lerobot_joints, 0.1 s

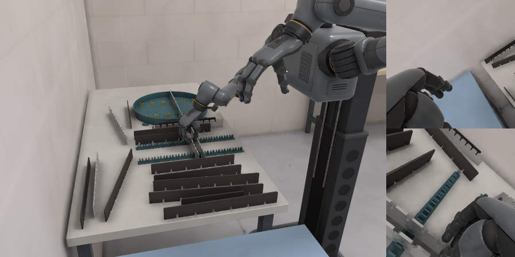R joints 18 38 -45 113 16 -78 55, 516 -128 52, -14 0 -99, 99 2 -14, 8, tips 16 35 124, 25 59 124, 6 59 125, -13 40 67. L joints 69 126 -57 106 -68 64 -171, 469 415 454, 1 1 -100, -100 -9 -1, 96, tips 17 13 122, 29 -106 123, 6 -107 125, -18 -107 121. Torso joints 752. Base. Camera 812 1111 725, -21 -87 -44, -97 24 0
{"right_j1.pos": 17.8, "right_j2.pos": 37.9, "right_j3.pos": -44.6, "right_j4.pos": 113.2, "right_j5.pos": 16.4, "right_j6.pos": -78.4, "right_j7.pos": 54.7, "right_grip.pos": 8, "right_thumb_x.pos": 16.4, "right_thumb_y.pos": 34.6, "right_thumb_z.pos": 124.1, "right_index_x.pos": 24.6, "right_index_y.pos": 59.2, "right_index_z.pos": 124.5, "right_middle_x.pos": 5.6, "right_middle_y.pos": 58.7, "right_middle_z.pos": 124.8, "right_ring_x.pos": -13.1, "right_ring_y.pos": 39.9, "right_ring_z.pos": 66.7, "left_j1.pos": 69.2, "left_j2.pos": 125.7, "left_j3.pos": -56.7, "left_j4.pos": 106.0, "left_j5.pos": -68.5, "left_j6.pos": 63.6, "left_j7.pos": -170.6, "left_grip.pos": 100, "left_thumb_x.pos": 16.9, "left_thumb_y.pos": 12.6, "left_thumb_z.pos": 122.0, "left_index_x.pos": 29.1, "left_index_y.pos": -106.0, "left_index_z.pos": 123.5, "left_middle_x.pos": 5.6, "left_middle_y.pos": -106.9, "left_middle_z.pos": 124.6, "left_ring_x.pos": -18.0, "left_ring_y.pos": -107.0, "left_ring_z.pos": 121.0, "t1.pos": 752.0, "forward.pos": 0.0, "left.pos": 0.0, "turn_left.pos": 0.0}

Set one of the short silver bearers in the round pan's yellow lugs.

{"right_j1.pos": 17.8, "right_j2.pos": 37.9, "right_j3.pos": -44.5, "right_j4.pos": 113.2, "right_j5.pos": 16.4, "right_j6.pos": -78.4, "right_j7.pos": 54.7, "right_grip.pos": 3, "right_thumb_x.pos": 16.4, "right_thumb_y.pos": 39.6, "right_thumb_z.pos": 124.1, "right_index_x.pos": 24.6, "right_index_y.pos": 57.2, "right_index_z.pos": 124.5, "right_middle_x.pos": 5.6, "right_middle_y.pos": 55.7, "right_middle_z.pos": 124.8, "right_ring_x.pos": -13.2, "right_ring_y.pos": 39.9, "right_ring_z.pos": 66.8, "left_j1.pos": 69.2, "left_j2.pos": 125.7, "left_j3.pos": -56.7, "left_j4.pos": 106.0, "left_j5.pos": -68.5, "left_j6.pos": 63.6, "left_j7.pos": -170.6, "left_grip.pos": 100, "left_thumb_x.pos": 16.8, "left_thumb_y.pos": 12.6, "left_thumb_z.pos": 122.0, "left_index_x.pos": 29.1, "left_index_y.pos": -106.0, "left_index_z.pos": 123.5, "left_middle_x.pos": 5.6, "left_middle_y.pos": -106.9, "left_middle_z.pos": 124.6, "left_ring_x.pos": -18.0, "left_ring_y.pos": -107.0, "left_ring_z.pos": 121.0, "t1.pos": 752.0, "forward.pos": 0.0, "left.pos": 0.0, "turn_left.pos": 0.0}
